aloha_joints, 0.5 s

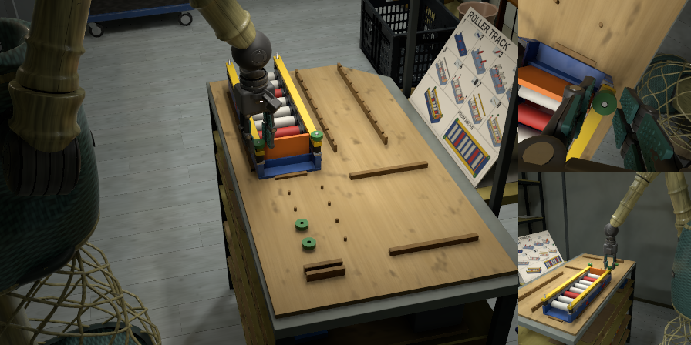R joints 160 -9 4 130 13 -30 91, 554 -156 120, 1 -1 -100, -99 11 -1, 35. Torso joints 630. Base. Camera 11 -1339 989, 33 73 -60, 89 -45 -5
[2.794, -0.157, 0.071, 2.265, 0.233, -0.518, 1.596, 0.31, 0.630, 0.000, 0.000, 0.000]

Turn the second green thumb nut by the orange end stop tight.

[2.787, -0.081, 0.112, 2.266, 0.067, -0.503, 1.360, 0.31, 0.630, 0.000, 0.000, 0.000]
